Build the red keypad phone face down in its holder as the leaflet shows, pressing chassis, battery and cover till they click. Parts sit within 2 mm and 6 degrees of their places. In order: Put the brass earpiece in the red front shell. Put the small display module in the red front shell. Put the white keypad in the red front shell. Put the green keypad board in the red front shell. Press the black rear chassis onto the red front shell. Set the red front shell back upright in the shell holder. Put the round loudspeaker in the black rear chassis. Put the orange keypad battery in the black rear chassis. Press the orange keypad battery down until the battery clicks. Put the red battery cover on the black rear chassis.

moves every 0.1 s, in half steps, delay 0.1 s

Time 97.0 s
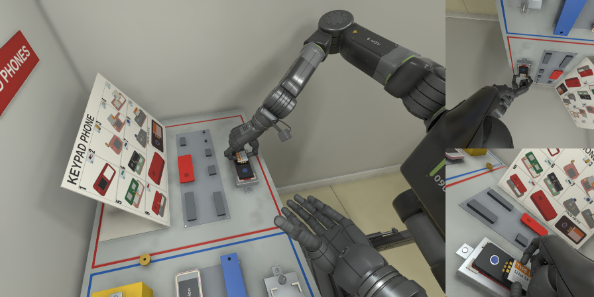C548 R512646368500600500402500481017t517524607i518569608m507545563r490543556l478542551e584574431 L522588291428484568468421447096t515525616i521383617m504381618r487381614l473387596e585548183

R497504501502502501500
R497506501
R500506500
hold
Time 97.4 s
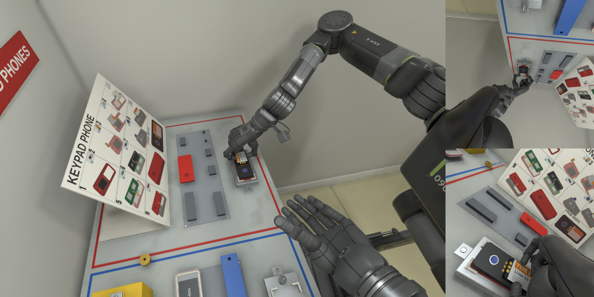C548 R511647368500600500402500482017t517524607i518569608m507545563r490543556l478542551e584574431 L522588291428484568468421447096t515525616i521383617m504381618r487381614l473387596e585548183

hold
R503498499
R504496497
R504498497
R501502498
hold
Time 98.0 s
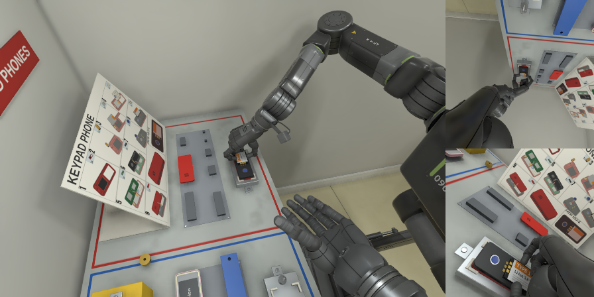C548 R512647368500600500402500482017t517524607i518569608m507545563r490543556l478542551e584574431 L522588291428484568468421447096t515525616i521383617m504381618r487381614l473387596e585548183

hold
hold
Rt500502499i500497499
Rt499500500i500499500
Rt500499500i500501500
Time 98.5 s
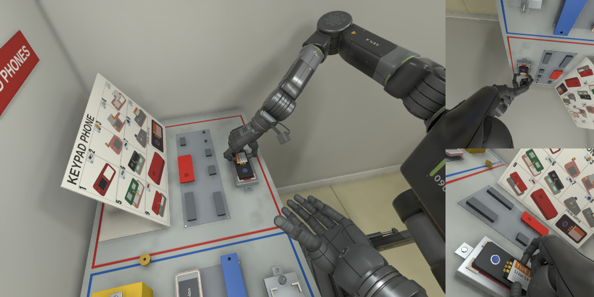C548 R512648368500600500402500482017t517524607i517569608m507545563r490543556l478542551e584574431 L522588291428484568468421447096t515525616i521383617m504381618r487381614l473387596e585548183

Rt500498500i500502500
Rt500497500i500503500
Rm500499504r500499502l500499501
Rm500498507r500498506l501498505
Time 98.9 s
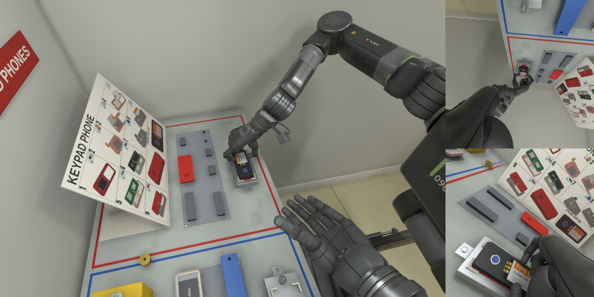C548 R512648368500600500402500482021t517522607i517571608m507545563r490543556l478542551e584574431 L522588291428484568468421447096t515525616i521383617m504381618r487381614l473387596e585548183

Ri499501500m500498508r500498505l500499504
Rm500500506r500497504l500499503
Rm500501504r500499505l501498503
R503496499m500501503l501498503
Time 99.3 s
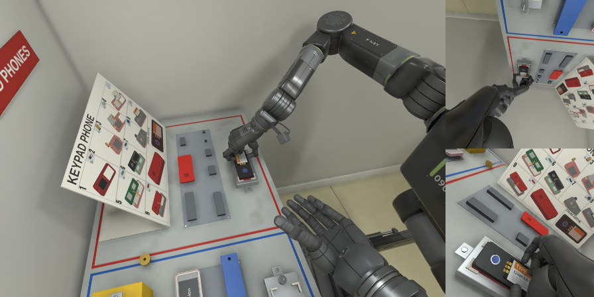C548 R512648368500600500402500482021t517521607i517572608m507543572r490540561l478540555e584574431 L522588291428484568468421447096t515525616i521383617m504381618r487381614l473387596e585548183

R503492499
R500490500r500500502l500500502
R500494500r500500501
hold
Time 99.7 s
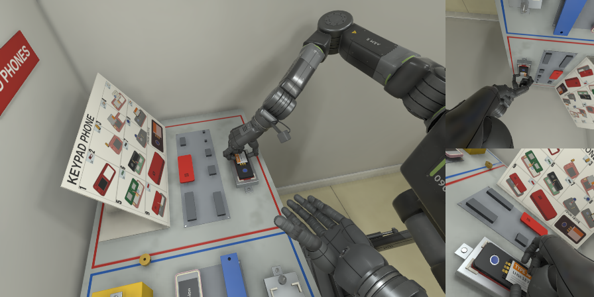C548 R512647368500600500402500482022t517521607i517572608m507544574r490540566l479538558e584574431 L522588291428484568468421447096t515525616i521383617m504381618r487381614l473387596e585548183

Rl500501501
hold
R501498503t500506500i501494500
R499498506t500511500i501490500
R499496506t500509497i501492497m500500499r500500499l501500499
R498498504500498500500t500498500i500499500m499500500r500501500l501500500
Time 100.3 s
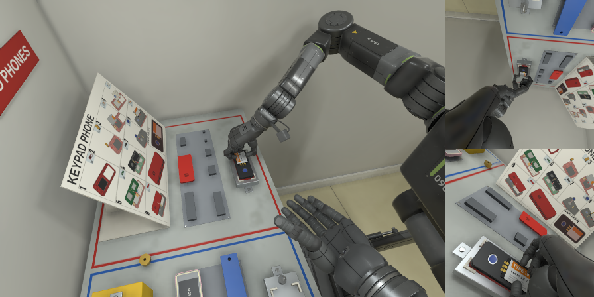C548 R511647369500600500402500482012t517528607i517565608m507544574r490540566l478539560e584574431 L522588291428484568468421447096t515525616i521383617m504381618r487381614l473387596e585548183

R500500500t500498500i500498500
Rt500498501m500500501r500500501
R501500498t500503500
R501500498t500504500i500498500
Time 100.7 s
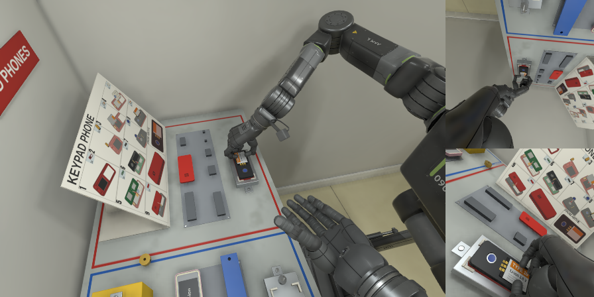C548 R511647370500600500402500481011t517527606i518563608m506544574r490540566l479539560e585574431 L522588291428484568468421447096t515525616i521383617m504381618r487381614l473387596e585548183

R501502498t500505500
Rt501513495i502487494m500500498r500500498l500500498
R501502498t501500500i500499500m499500500r499500500l499500500e496494498
R503500499t501503498i501496498r500500499l500500499
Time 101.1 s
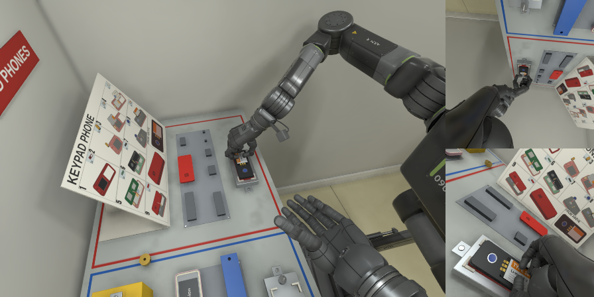C548 R511648370500600500402500481000t517536604i519556605m506544573r490540565l479539559e584574431 L522588291428484568468421447096t515525616i521383617m504381618r487381614l473387596e585548183

Rt500495502i499507503m500500501r500500501l500500501
hold
hold
R500504500
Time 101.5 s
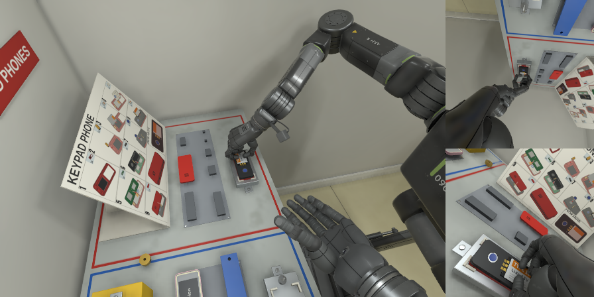C548 R511648370500600500402500481004t518533606i518561607m506544574r490540566l479539559e584574431 L522588291428484568468421447096t515525616i521383617m504381618r487381614l473387596e585548183

R500510500
R501512498
R503516499t500500501
R502516501i499501502
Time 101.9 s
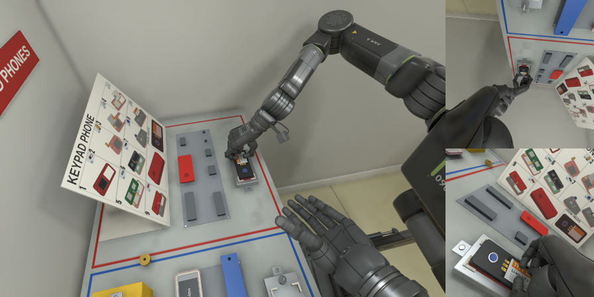C548 R511649369499600500402499481005t518532605i518561606m506544574r490540566l479539560e584574431 L522587291428483568468421447096t515525616i521383617m504381618r487381614l473387596e585548183

hold
hold
R502500501t499492502i498509503
R497484501t499485502i497516502
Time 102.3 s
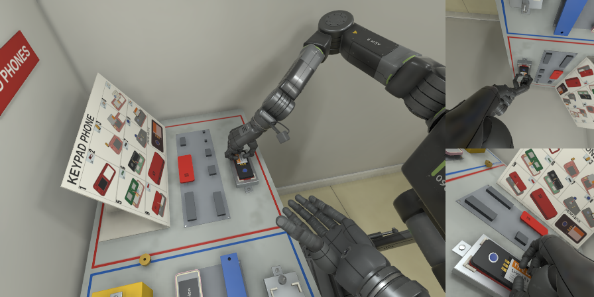C548 R511649369499600500402499481005t517533606i518561607m506544574r490540566l479539560e584574431 L523587291428483568468421447096t515525616i521383617m504381618r487381614l473387596e585548183

R469470495t497479502i496524501
R437464491t499487501i498515500
R417476487t499495500i499504500
R402488486i500497500e430482451
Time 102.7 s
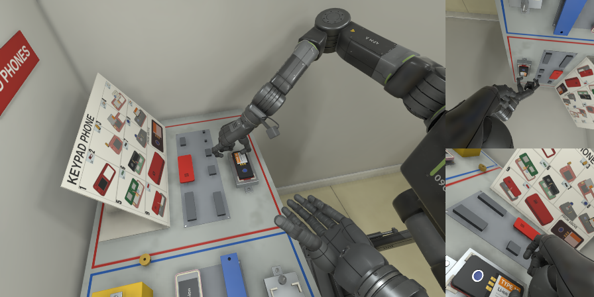C548 R504644369500600500402500481034t515514608i515582609m506544574r490540566l479539560e580572429 L522587291428484568468421447096t515525616i521383617m504381618r487381614l473387596e585548183

R397496486e430484444
R397498486t500501500
R405504488i500499500
R413508490
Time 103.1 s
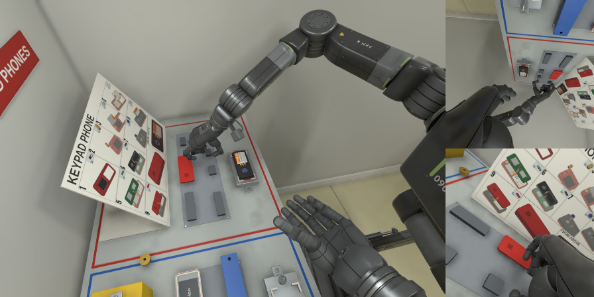C548 R479643366501600500402501481032t515514608i515580609m506544574r490540566l479539560e565569417 L522588291428484568468421447096t515525616i521383617m504381618r487381614l473387596e585548183

R432518493
R454528494
R475530496
R491524500
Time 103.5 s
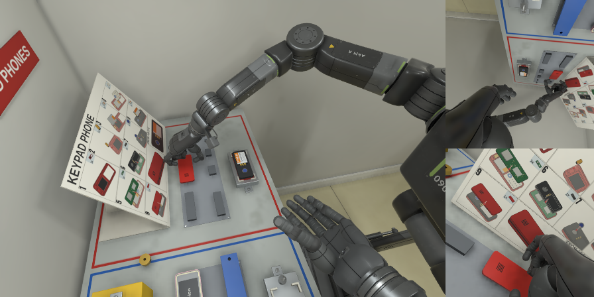C548 R466648364501600500402501481031t515515608i516579609m506544574r490540566l479539560e555574406 L522588291428484568468421447096t515525616i521383617m504381618r487381614l473387596e585548183

R499512502
hold
R503498499
hold
R503500499
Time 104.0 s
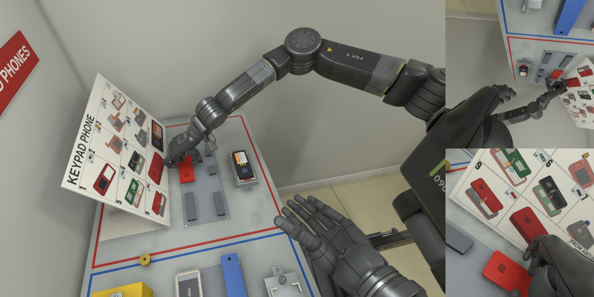C548 R465651364500600500402500481031t515515608i516579609m506544574r490540566l479539560e554576405 L522588291428484568468421447096t515525616i521383617m504381618r487381614l473387596e585548183

R503506499
R504512500
R504514500
R504514500500498500500
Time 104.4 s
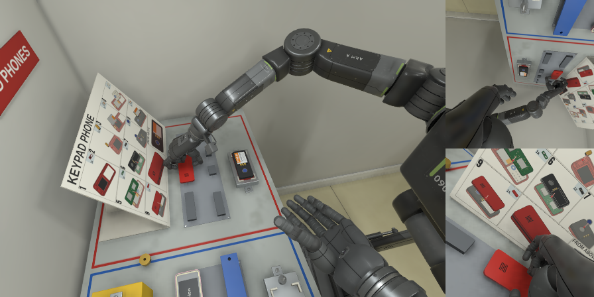C548 R465652364500600500402500481031t515515608i516579609m506544574r490540566l479539560e554577405 L522588291428484568468421447096t515525616i521383617m504381618r487381614l473387596e585548183

hold
hold
hold
hold
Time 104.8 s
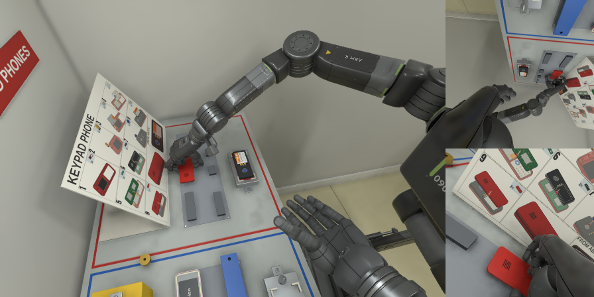C548 R466655364500600500402500481031t515515608i516579609m506544574r490540566l479539560e554578405 L522588291428484568468421447096t515525616i521383617m504381618r487381614l473387596e585548183

Rt501502499i501498499
Rt501505499i501495499
hold
Ri500496499
Rt500501499i500499499
Rt500503499i500496499m500500499r500500499l500500499
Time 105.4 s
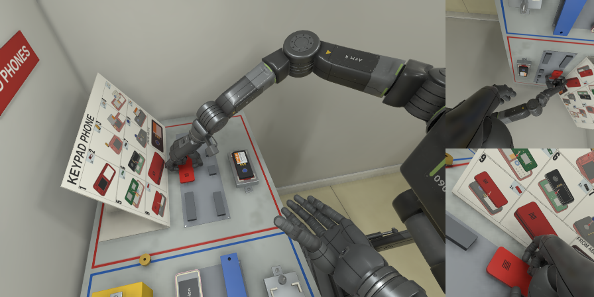C548 R466654364500600500402500481026t516518607i516575608m506544574r490540566l479539560e554578405 L522588291428484568468421447096t515525616i521383617m504381618r487381614l473387596e585548183

Rt500506498i501494498m500500497r500500497l501500497
hold
Rm500500497r500500497
Rm500500497r500500497l501500497
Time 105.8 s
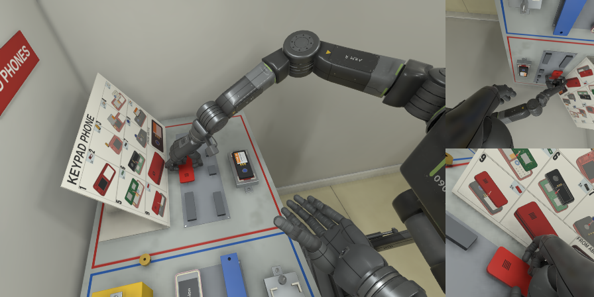C548 R466655364500600500402500481026t516518607i516576608m506544572r490540564l479539557e554578405 L522588291428484568468421447096t515525616i521383617m504381618r487381614l473387596e585548183

Rm500500497
R501496498m500500497r500500497
R501482498m500500497r500500497l500500498
R504464500
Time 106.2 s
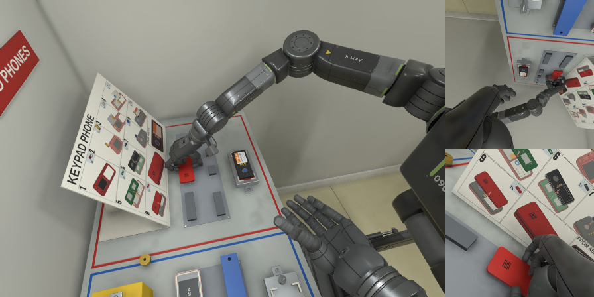C548 R465654364500600500402500481026t516518607i516576608m506544568r491540560l480539554e554578405 L522588291428484568468421447096t515525616i521383617m504381618r487381614l473387596e585548183

R525450499m500500497r500501497l500501498
R550446498e530458533
R576458500
R597478500m500501498r499501499l500501499
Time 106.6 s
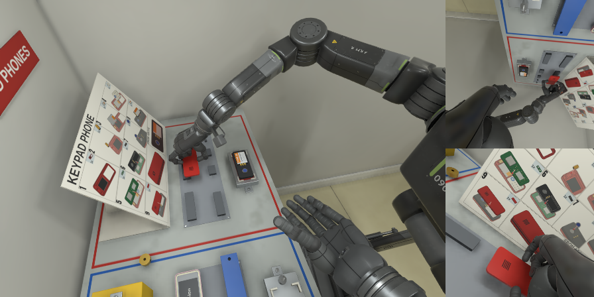C548 R472644364499600500402499481026t516518607i516576608m506544565r491540557l479540552e558571409 L522588291428484568468421447096t515525616i521383617m504381618r487381614l473387596e585548183

R606494500
R606498500
R601500500i501493498r500502499l500501499
R593500498
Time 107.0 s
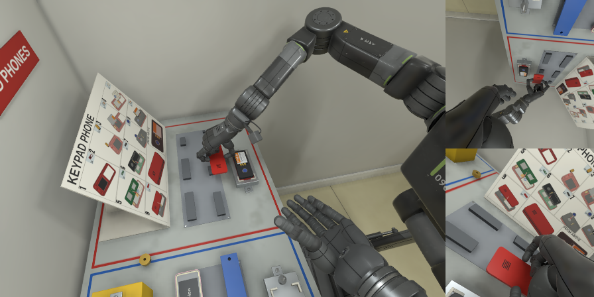C548 R492643364499600500402499481027t516518607i516576608m506545563r490541557l479541551e570569421 L522588291428483568468421447096t515525616i521383617m504381618r487381614l473387596e585548183

R578504497
R562508498e533504519
R543514499
R525514499
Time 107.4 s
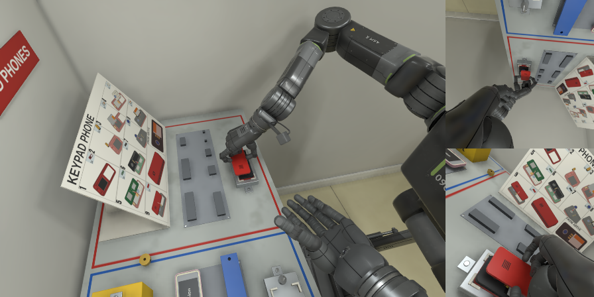C548 R510644363499600500402499481027t516518607i516576608m506545563r490543556l478542551e580571428 L522588291428483568468421447096t515525616i521383617m504381618r487381614l473387596e585548183

R512508499
hold
hold
R500506500496502498500
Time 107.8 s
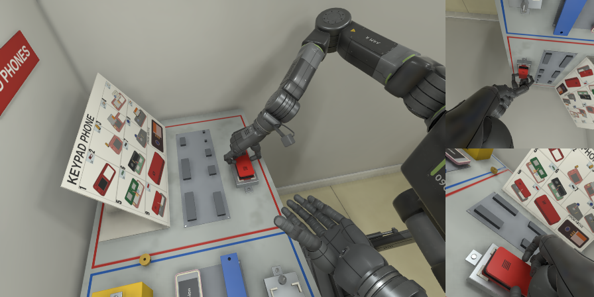C548 R513646363500600500402500481027t516518607i516576608m506545563r490543556l478542551e581572429 L522588291428484568468421447096t515525616i521383617m504381618r487381614l473387596e585548183

R500514500492502498500
R500512500
R501506498
R501502498
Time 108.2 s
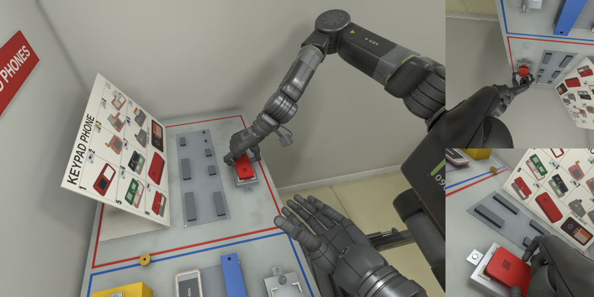C548 R513648363501600496402500481027t516518607i516576608m506545563r490543556l478542551e581573429 L522588291428484568468421447096t515525616i521383617m504381618r487381614l473387596e585548183

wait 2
R500506500t500510497i502489496m500500501r500500501l500500501
R502510501t501516495i503483494
R503514499t501518494i503482493
R501518498t500518495m500500499r500500499
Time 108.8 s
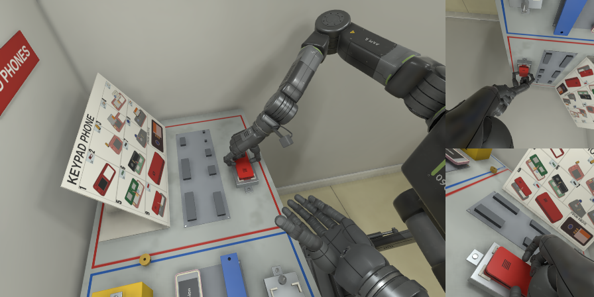C548 R513648363500600497402500481027t517518607i516576607m506545563r490543556l478542551e581573429 L522587291428483568468421447096t515525616i521383617m504381618r487381614l473387596e585548183

R501522498
R500524500t501518495l500500499
R500524500
hold
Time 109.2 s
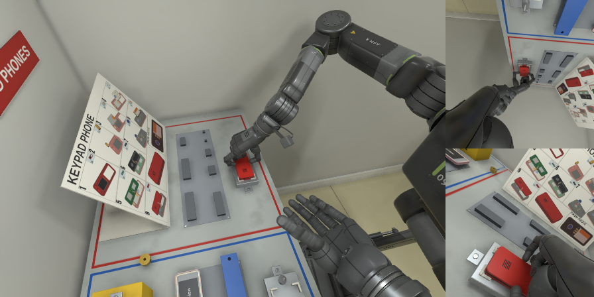C548 R513649363500600496402499482027t516519606i516576607m506545563r490543556l478542551e581574429 L523587291428483568468421447096t515525616i521383617m504381618r487381614l473387596e585548183

hold
R500510500t500509498i501490497
R500500500t500500501i500499500
R500498500t500499500i500501500
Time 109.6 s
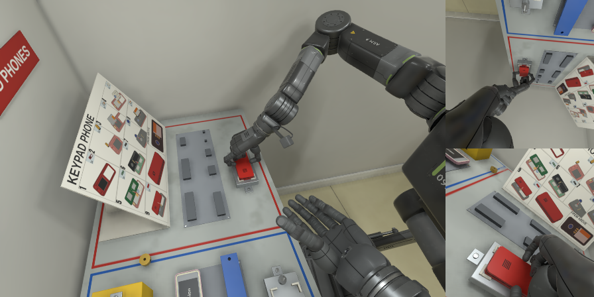C548 R513649363500600497402500482027t516519606i516576607m506545563r490543556l478542551e581574429 L523588291428483568468421447096t515525616i521383617m504381618r487381614l473387596e585548183

Rt500498500i500502500
Rt499498500i499503501
Rt500498500i500502501
R501496498t500498501m500499503r500499502l501499502
Rt500499501m500499506r500499503l500499503
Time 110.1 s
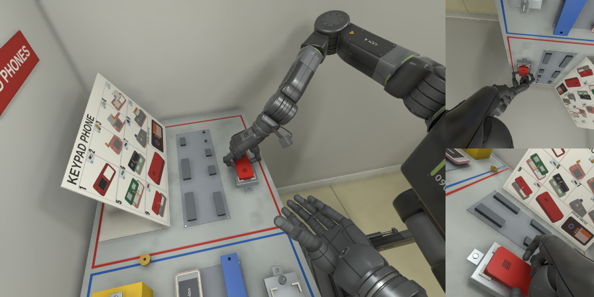C548 R513649363501600497402500481030t516516607i516579608m506545563r490543556l478542551e581574429 L522588291428484568468421447096t515525616i521383617m504381618r487381614l473387596e585548183

Rm500500507r500498507l501498506
Rm500500506r500499506l500499504
R500496500m500500506r500499504l500500503
R500484500r500500502l500500502
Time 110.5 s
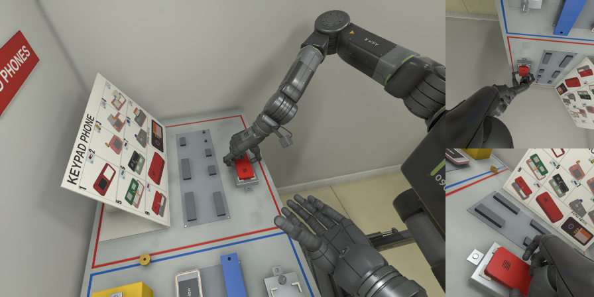C548 R513648363501600497402500481031t516515608i516579608m506544570r490540562l478540556e581574429 L522588291428484568468421447096t515525616i521383617m504381618r487381614l473387596e585548183

R502466501r500500502
R504446500
R505428503r500500502l500500501
R510422507e527472509
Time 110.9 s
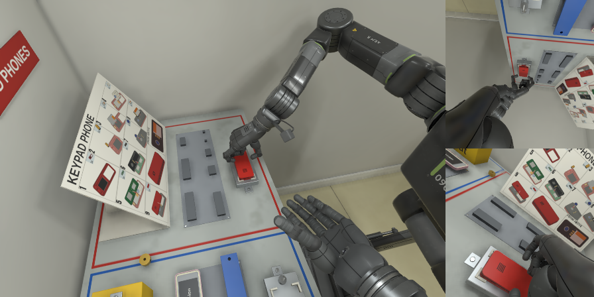C548 R513642363501600497402500482031t516515608i516579608m506544574r490540564l478540558e583572430 L522588291428484568468421447096t515525616i521383617m504381618r487381614l473387596e585548183

R518424513
R524436519l501499501
R523452521
R520468519
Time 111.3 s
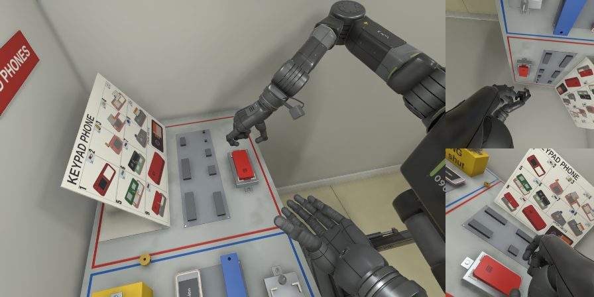C548 R516626366500600497402500482031t516515608i516579608m506544574r490540566l478540559e590568433 L522587291428483568468421447096t515525616i521383617m504381618r487381614l473387596e585548183

R513478513
R506488505
hold
hold
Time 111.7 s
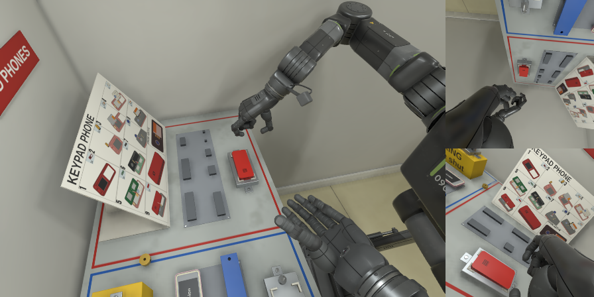C548 R519621369500600496402500481031t516515608i516579608m506544574r490540566l479539559e595569435 L522587291428483568468421447096t515525616i521383617m504381618r487381614l473387596e585548183

hold
hold
hold
hold
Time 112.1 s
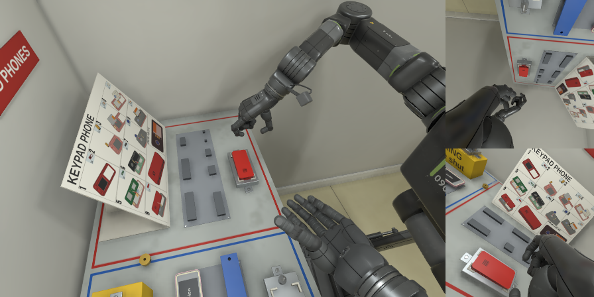C548 R519621369501600497402500481031t516515608i516579608m506544574r490540566l479539559e595569435 L522588291428484568468421447096t515525616i521383617m504381618r487381614l473387596e585548183

hold
hold
hold
hold
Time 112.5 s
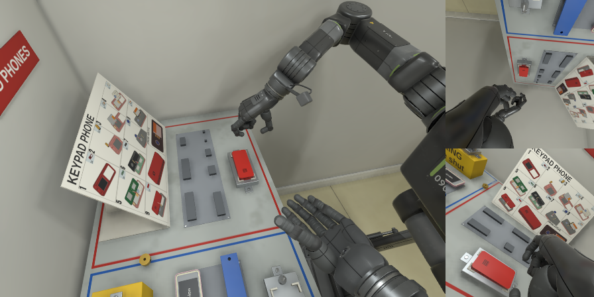C548 R519621369501600497402500481031t516515608i516579608m506544574r490540566l479539559e595569435 L522588291428484568468421447096t515525616i521383617m504381618r487381614l473387596e585548183

done
